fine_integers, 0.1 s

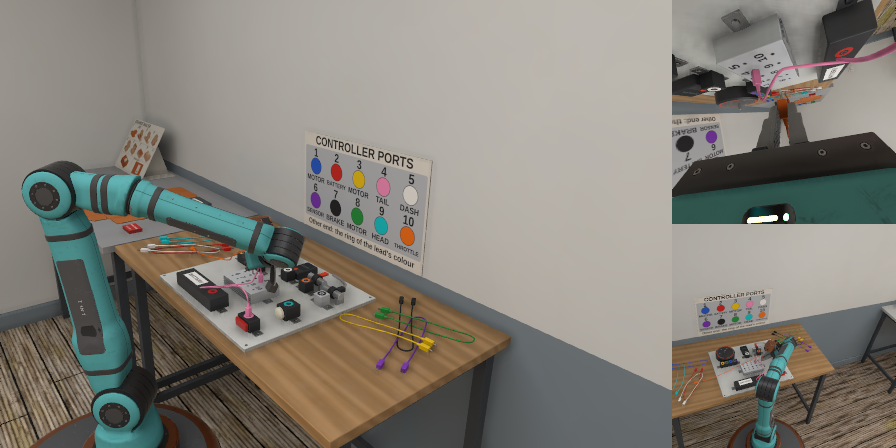R 397 -153 132, 24 82 -52, -96 28 0, 12. Base. Camera -463 -1189 725, 72 61 -33, 66 -75 3
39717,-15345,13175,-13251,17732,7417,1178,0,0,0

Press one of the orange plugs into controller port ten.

39343,-16600,17377,-13224,17696,7456,0,-8,-6,1
